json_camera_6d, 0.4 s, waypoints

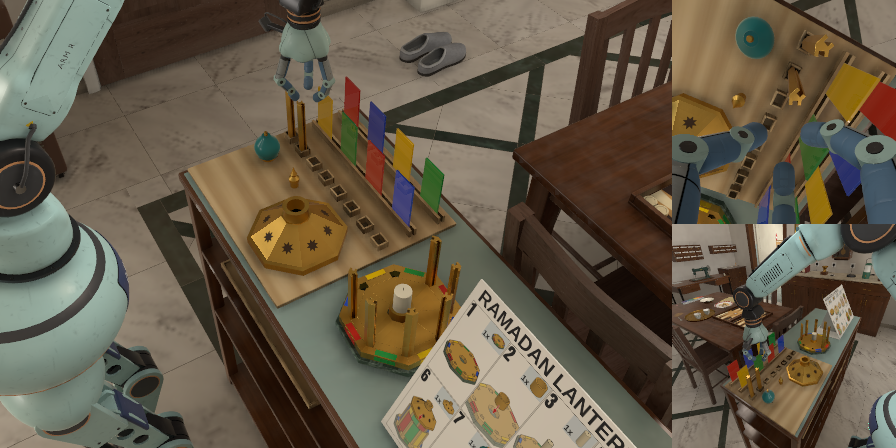R -56 -256 1404, 0 69 73, 90 -32 30, 31, tips 0 -23 146, 20 12 147, -20 12 147. Base. Camera 1052, -1 -67 -74
{"arm": {"position": [-0.056, -0.256, 1.404], "rotation": [-0.434, -0.655, 0.619, 0.901, -0.317, 0.296], "gripper": 0.031, "thumb": [0.000, -0.023, 0.146], "index": [0.020, 0.012, 0.147], "middle": [-0.020, 0.012, 0.147]}, "base": [0.000, 0.000, 0.000]}

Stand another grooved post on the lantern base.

{"arm": {"position": [-0.071, -0.259, 1.435], "rotation": [-0.502, -0.632, 0.590, 0.865, -0.368, 0.342], "gripper": 0.031, "thumb": [0.000, -0.024, 0.146], "index": [0.021, 0.011, 0.147], "middle": [-0.021, 0.012, 0.146]}, "base": [0.000, 0.000, 0.000]}
